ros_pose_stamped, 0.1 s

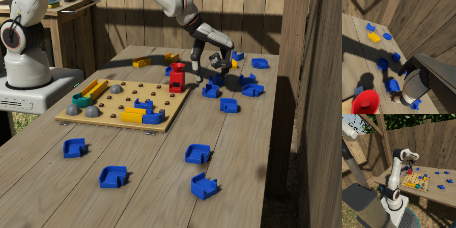R 723 43 66, 0 0 -100, 78 62 0, 39, tips 22 25 176, 22 108 178, 9 62 105, -14 57 94, -30 55 84. Base. Camera 970 -1284 545, -25 87 -42, 96 28 -1
pose: {position: {x: 0.7226, y: 0.0427, z: 0.0664}, orientation: {x: 0.436, y: 0.900, z: 0.000, w: 0.001}}
gripper: {position: 0.0387}
thumb: {thumb_x: 0.0215, thumb_y: 0.0250, thumb_z: 0.1763}
index: {index_x: 0.0216, index_y: 0.1078, index_z: 0.1781}
middle: {middle_x: 0.0092, middle_y: 0.0622, middle_z: 0.1052}
ring: {ring_x: -0.0143, ring_y: 0.0570, ring_z: 0.0942}
little: {little_x: -0.0302, little_y: 0.0554, little_z: 0.0843}
base: {forward: 0.0000, left: 0.0000, turn_left: 0.000}

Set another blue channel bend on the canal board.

pose: {position: {x: 0.7229, y: 0.0413, z: 0.0575}, orientation: {x: 0.438, y: 0.899, z: 0.000, w: 0.001}}
gripper: {position: 0.0401}
thumb: {thumb_x: 0.0216, thumb_y: 0.0244, thumb_z: 0.1763}
index: {index_x: 0.0216, index_y: 0.1088, index_z: 0.1781}
middle: {middle_x: 0.0092, middle_y: 0.0622, middle_z: 0.1053}
ring: {ring_x: -0.0144, ring_y: 0.0571, ring_z: 0.0941}
little: {little_x: -0.0300, little_y: 0.0556, little_z: 0.0839}
base: {forward: -0.0001, left: -0.0003, turn_left: 0.000}
